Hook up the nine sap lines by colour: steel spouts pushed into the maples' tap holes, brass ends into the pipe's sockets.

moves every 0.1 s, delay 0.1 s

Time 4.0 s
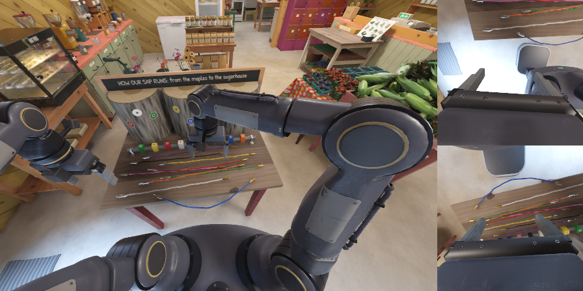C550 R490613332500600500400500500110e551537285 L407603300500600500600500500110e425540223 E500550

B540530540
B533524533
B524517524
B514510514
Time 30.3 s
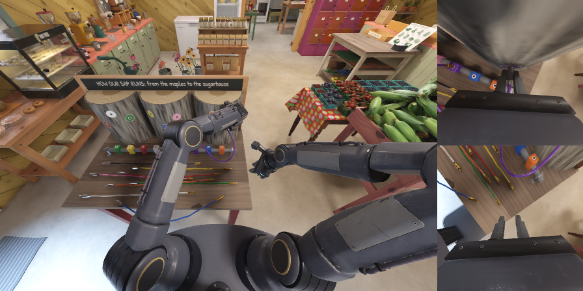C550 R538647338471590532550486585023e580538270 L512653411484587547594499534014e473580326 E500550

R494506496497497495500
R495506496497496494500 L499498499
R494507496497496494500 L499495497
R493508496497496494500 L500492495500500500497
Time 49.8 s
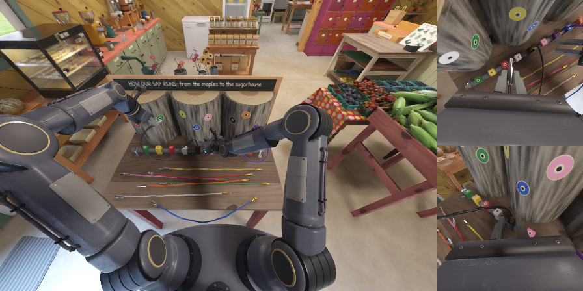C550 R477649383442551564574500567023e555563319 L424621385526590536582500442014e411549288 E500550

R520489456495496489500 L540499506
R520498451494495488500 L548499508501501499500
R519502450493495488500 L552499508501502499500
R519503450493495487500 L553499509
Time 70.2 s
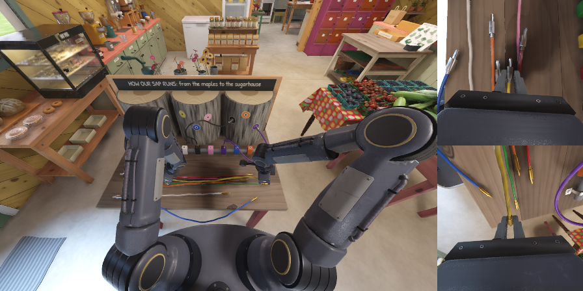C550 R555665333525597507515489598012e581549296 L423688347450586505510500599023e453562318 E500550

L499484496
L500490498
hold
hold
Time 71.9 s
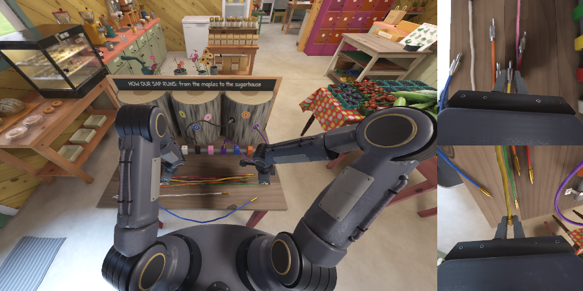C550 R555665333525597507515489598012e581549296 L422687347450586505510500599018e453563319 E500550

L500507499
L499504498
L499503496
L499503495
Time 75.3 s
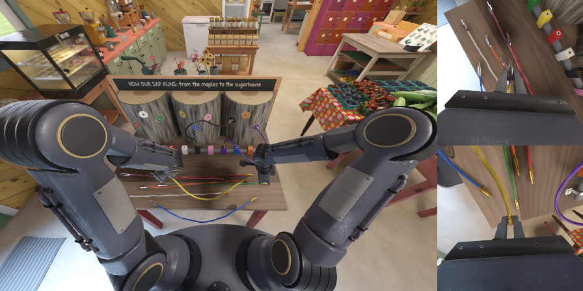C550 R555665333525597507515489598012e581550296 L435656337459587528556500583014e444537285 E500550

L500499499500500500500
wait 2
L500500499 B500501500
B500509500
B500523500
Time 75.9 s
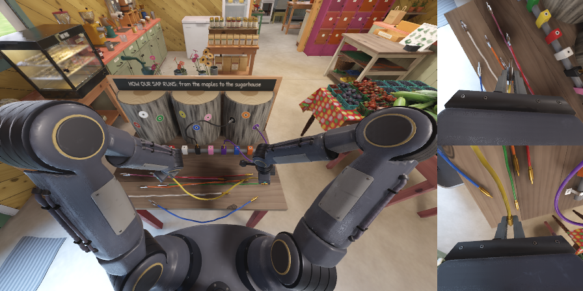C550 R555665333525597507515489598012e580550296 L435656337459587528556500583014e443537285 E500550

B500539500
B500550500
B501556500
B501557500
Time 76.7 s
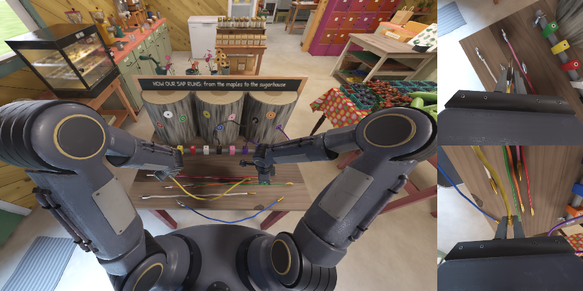C550 R556665333526596507515489598012e581550296 L436656337459587528556500583014e444537285 E500550

hold
hold
hold
hold
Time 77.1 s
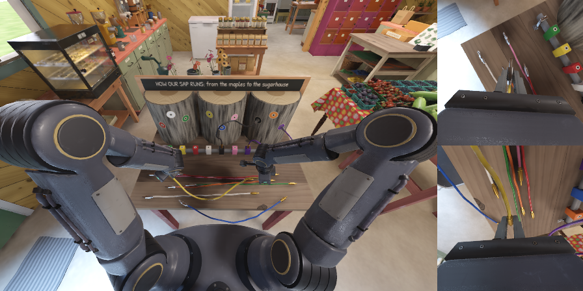C550 R555665333525597507515489598012e580550296 L436656337459586528556500583014e443537285 E500550

hold
hold
R499499499 L500499499
R491499500501501502500 L497497500500501500500
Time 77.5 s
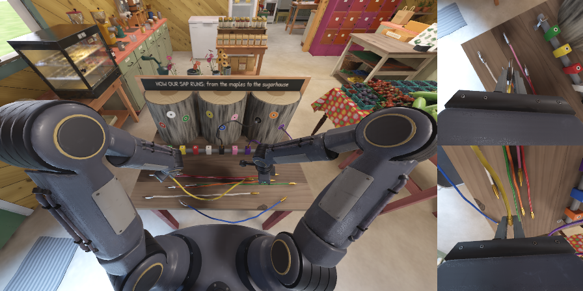C550 R555665333525597507515489598012e581550296 L435656337459587528556500583014e443537285 E500550

R481498502502502504500 L492495501499503500500
R467497503503503507500 L487492502499504501500
R455496505504503510500 L484490503499506501500
R447495506505504512500 L480487505498507501500
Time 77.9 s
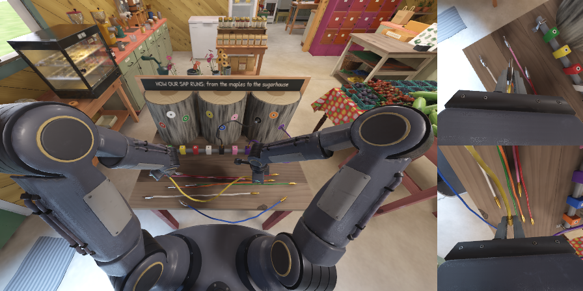C550 R545664334519598509519487597012e579550297 L432654338459587529560501580014e440537283 E500550

R442495506505505514500e473495507 L475484506497509502500
R441495506505505514500e456486500 L472483507497510502500
R441494507505505514500e446483494 L471482507497510502500
R441494506505505513500e448487492 L471482507497510501500
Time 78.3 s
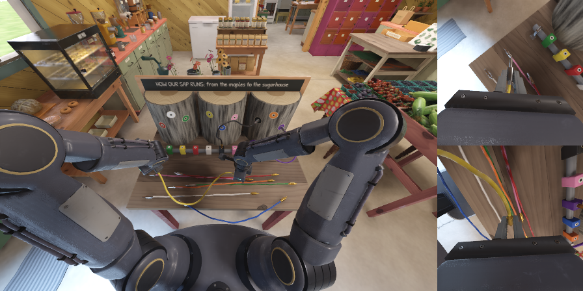C550 R519663337499599516529485595012e561545299 L420647342462587531571507570014e431536274 E500550

R441494507505505513500e451492492 L471481508496511501500
R442494506505505513500e454496492 L472482508496511501500
R442494507506505514500e457498492 L473482509496511501500
R442494507506506514500e459501493 L475483510497512501500
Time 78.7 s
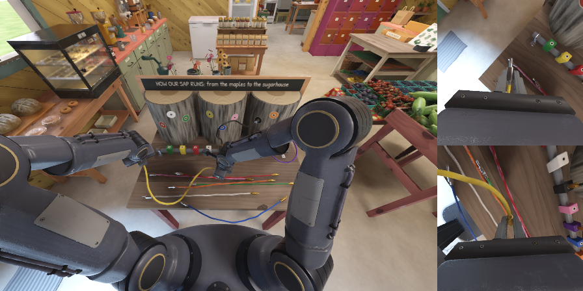C550 R497661340484596523538485591012e547543296 L409640345465588532580510559014e426536269 E500550

R443494509505506514500e461504495 L478485511497512501500
R445496515505506514500e463508498 L482488512498512500500
R449498522506506515500e466512503 L486489514498513499500
R456500527507506515500 L488489518499515499500
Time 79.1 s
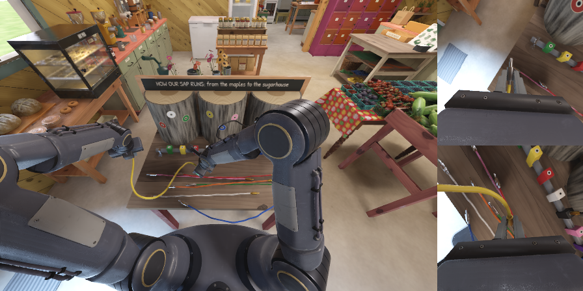C550 R473659346468589532548487586012e530544294 L400634350471590534589512544014e423536267 E500550

R465501531506507514500 L490490523499518498500
R473503535506507513500 L494492526499519498500
R477504538506506512500 L497494527500520497500
R481504538506506511500e497524527 L500495526501519497500
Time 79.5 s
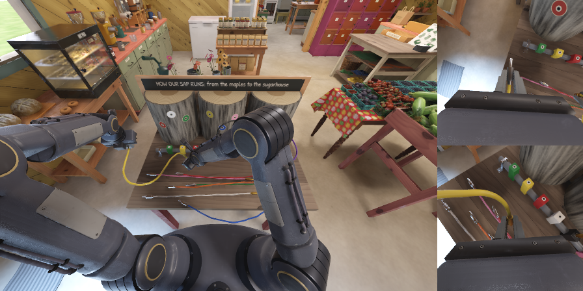C550 R459660360455578543559489580012e520551300 L397631360483591538597510520014e421538271 E500550

R483504539506506512500e503526531 L500495525501519497500
R485505541506506512500e506530533 L501495526501520498500
R484505541505506512500e508532532 L501495526501520498500
R485505540505506511500e507534530 L501495526501519497500
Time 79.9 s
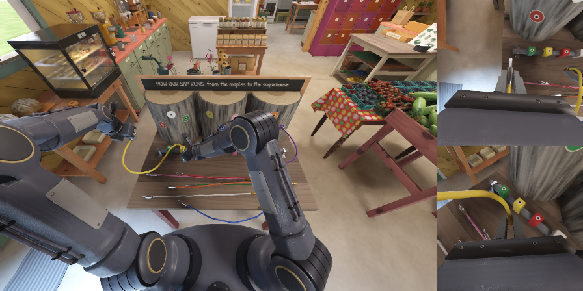C550 R451663377448566553567493574012e520562311 L396630371498591541600505492014e417541278 E500550

R486504538506506511500 L501495525501519497500
R487503533505505510500 L501495522502518498500
R489502527504504508500 L501496519502516499500
R493501519503503506500 L501496514501512499500
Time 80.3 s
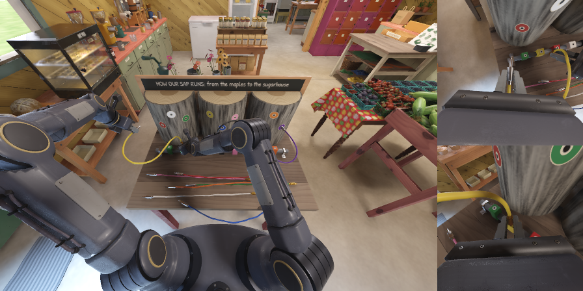C550 R445665393443554562573498568012e522576322 L396628382513590541594502466014e412547286 E500550

R496500512502502504500 L501497509500507499500
R499499506 L501497504500504500500
R500499501501500501500
R501499499
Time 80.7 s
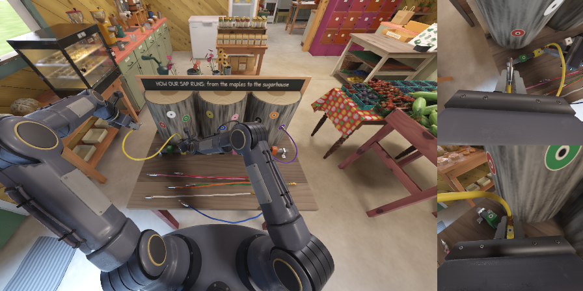C550 R443665397443550565575500566012e523582325 L396627386518590540590501457014e409551290 E500550

hold
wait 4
R501498499 L502498499
hold
hold
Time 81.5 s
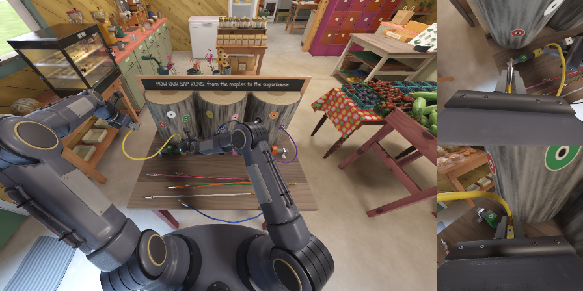C550 R443665398442550565575500566012e523582325 L396627386518590540590501457014e409551290 E500550

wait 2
R500505498
R498512497
R498515497
R499514498
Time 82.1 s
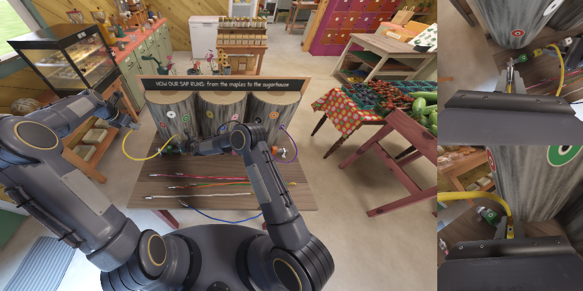C550 R442668397442550565575500566012e522584326 L396627386518590540590501457014e409551290 E500550

R500513498
R501512498
R502512499499500500500
R502514498498500499500
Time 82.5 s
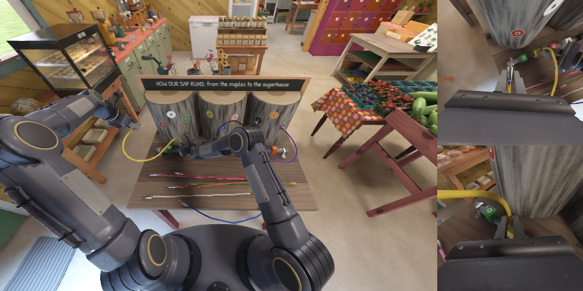C550 R442674397442549565575500566012e522589328 L396627386518590540590501457014e409551290 E500550

R502518497497500498500
R503521496496499497500 L501500499
R504525494494499496500
R504529494493499495500
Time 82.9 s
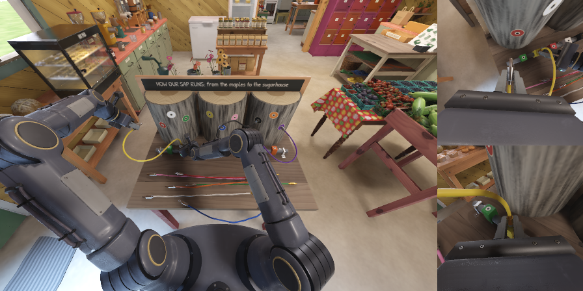C550 R441676398442549565575500566012e522592330 L396627386518590540590501457014e409551291 E500550

R504527493
L501499500
hold
hold
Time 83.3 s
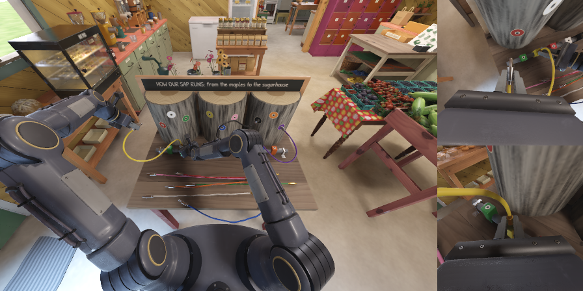C550 R441677398442550565575500567012e522593330 L396627386518590540590501457014e409552292 E500550

R502511496497500498500e492500497
R501499499500500500500
R500496499500500500500
R500496499500500500514
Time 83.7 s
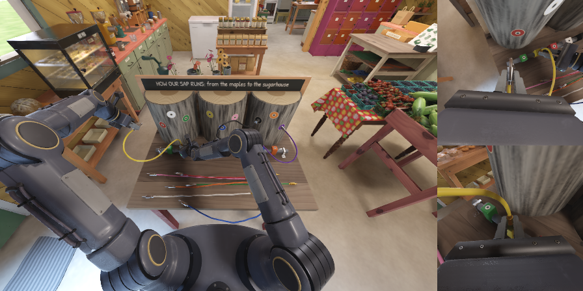C550 R442677397442550565575500567012e522592329 L396628386518590540590501457014e409551291 E500550

hold
R501497499
hold
R502500497
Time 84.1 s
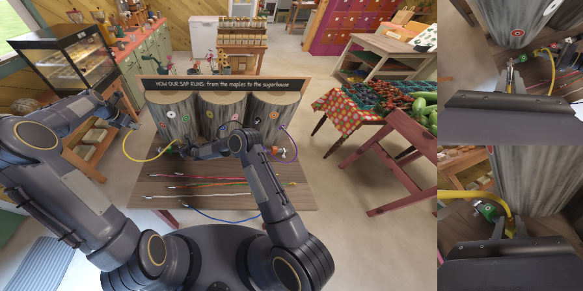C550 R441676397442549565575500567026e522591328 L396627385518590540590501457014e409551290 E500550

R504499496
R506496494
R510492490
R512489486500500500497
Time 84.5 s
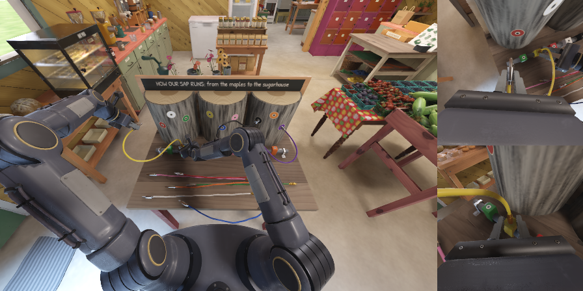C550 R444675395442550565575500567026e524589328 L396627385518590540590501457014e409551290 E500550

R511485487
R508480490
R509469490
R512460487e509463483
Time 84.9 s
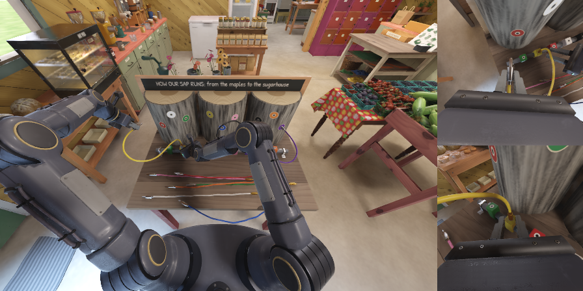C550 R447668391442550565575500567023e526582327 L396627386518590540590501457014e409551290 E500550

R514452484e510457477
R515452480499500499500 L503498499
R518460471498498496500 L510499500
R521472460496497492500 L519500501
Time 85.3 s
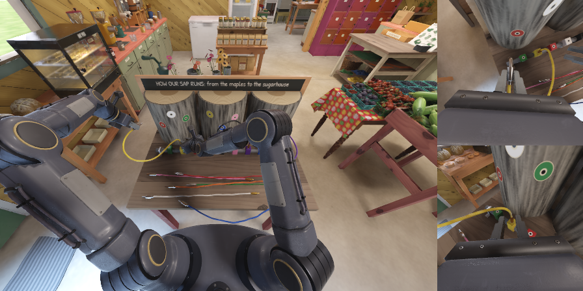C550 R453649384442551564574500567023e531565318 L397627386518590540590501457014e410551290 E500550

R521487451494495489500 L532499502501501499500
R521497446493494487500 L543500502501502499500
R522502444492494485500 L552500504501502499500
R522503443492494485500 L557500504501502499500
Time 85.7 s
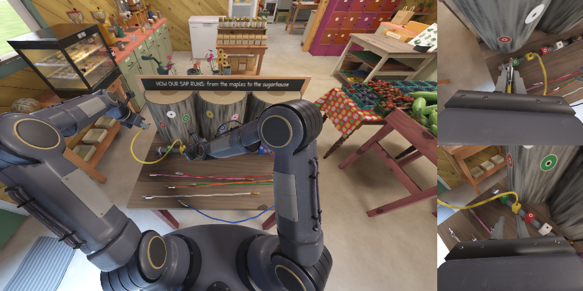C550 R461644363447565555569494572023e534549302 L411627387519589541590501455014e413549290 E500550

R520503447493495486500 L557500504502502499500
R518503454494496488500 L556500504
R514502465495496491500 L556501504501501499500
R510501476496497493500 L558501505501502499500
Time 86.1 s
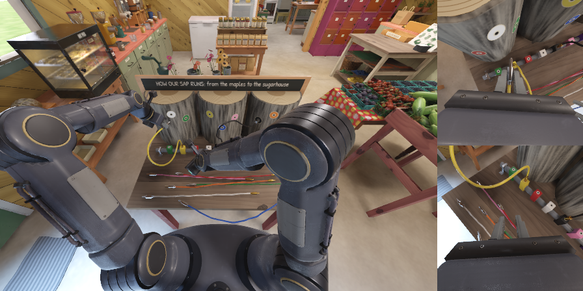C550 R469645343457578545562489578023e529539282 L434628389521588542589501454014e419547292 E500550

R506501488 L559501505501502499500
R502500495 L557500505502502499500
L557500505
L555501507501502499500
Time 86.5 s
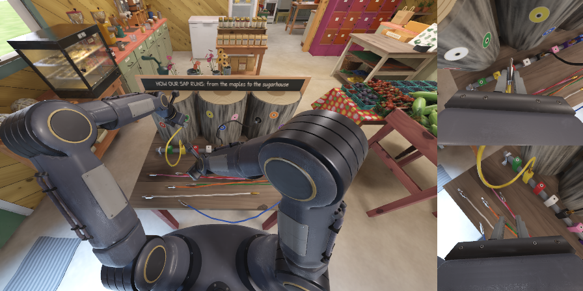C550 R471646339460581542560489579023e527537276 L458629392524587543587500451014e427546296 E500550

L548503514
L541505520501501499500
L528506520
L516504515
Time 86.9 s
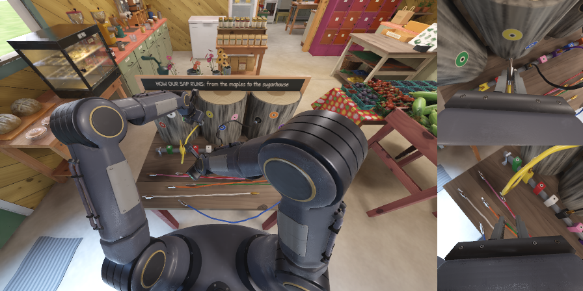C550 R471646339460581542560489579023e526537276 L478631399525587543587500450014e439550306 E500550

L506501507501500500500
hold
hold
hold
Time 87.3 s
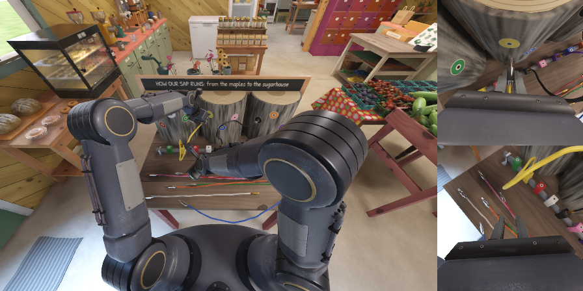C550 R471646338460581542560488579023e527537276 L480631402525587543587500450014e441551307 E500550

hold
L501499499
L501499500
L502499506
L503499512500501500500
L505499515
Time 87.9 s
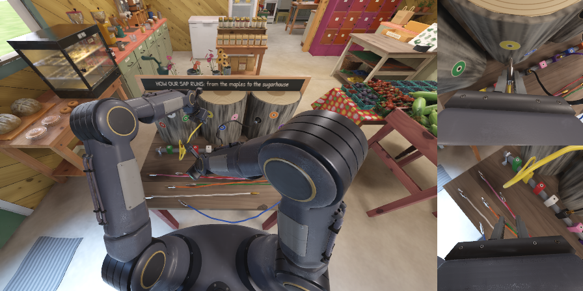C550 R471646339460581542560488579023e527537276 L480631404525587543587500450014e441552308 E500550

L506499514
L506499511
L507499510
L508499511
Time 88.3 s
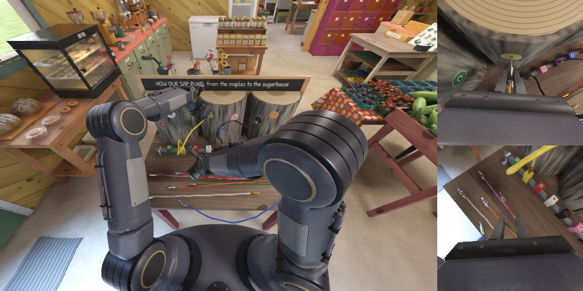C550 R471646338460581542560488579023e527537276 L482631409525587543586500449014e443556313 E500550

L508499511501500500500
L509497512502500499500
L511496513504500498500
L512495514505501497500
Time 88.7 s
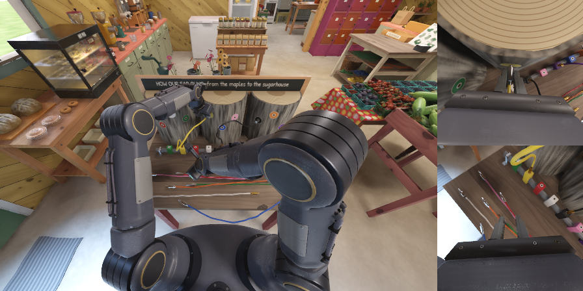C550 R471646339460581542560488579023e527537276 L485631414525587543586500449014e446560317 E500550

L513494513505501497500
L513494514506500497500
hold
hold
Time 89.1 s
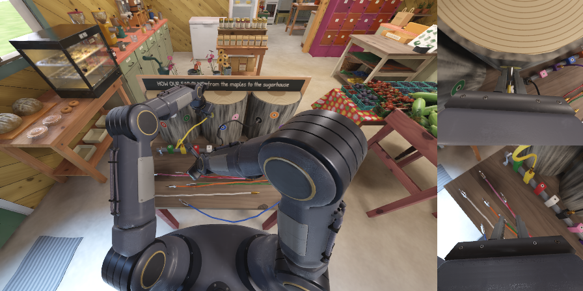C550 R471646339460581543560488579023e528537278 L486632416525587543586500449014e448562319 E500550

hold
R505501501 L506496505503500499500
R509503501499499499500 L501498499501500500500
R512504500498498497500 L500498497500500500500
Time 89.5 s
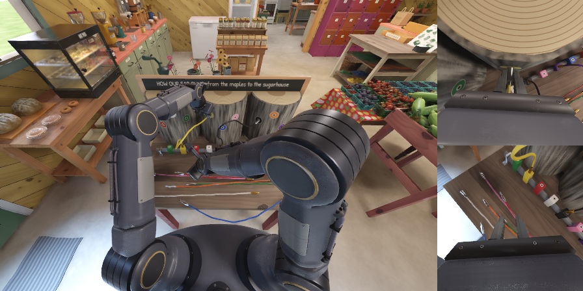C550 R472646339460581542560488579023e528537277 L485632415525587543586501449014e448561318 E500550

R514504497498497496500 L501499498500500499512
R518504495498497495500
R522506495497497494500e510498504 L503499499
R526508495496496493500e511499507 L502498499
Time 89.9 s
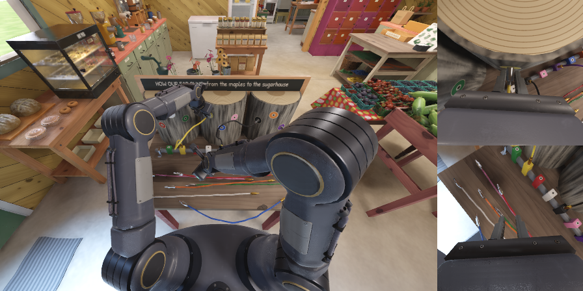C550 R479648337464586537555487583023e530537277 L485632414525587543586500450026e446560317 E500550

R528508496496495493500e511499506
R529508495496495493500 L499496497
R529509495496495493500 L498492495500500500497
R530509495496495492500 L497487493
